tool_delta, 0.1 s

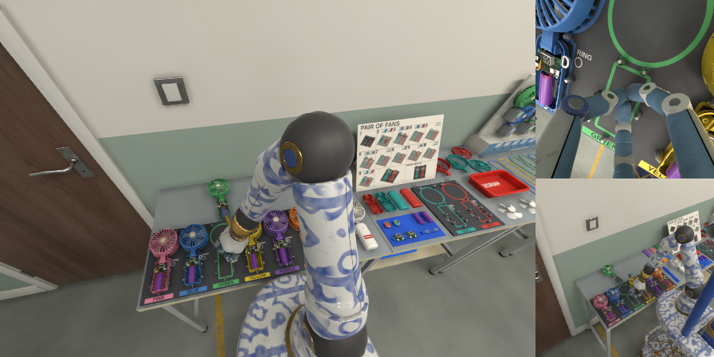R -144 696 306, -39 92 1, 92 39 1, 4, tips 0 -7 146, 11 5 147, -11 4 147. Base. Camera 731, 0 73 69, 100 0 0

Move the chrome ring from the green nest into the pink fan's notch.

R498483482501499499496t500500500i495499498m505499498 B500500500
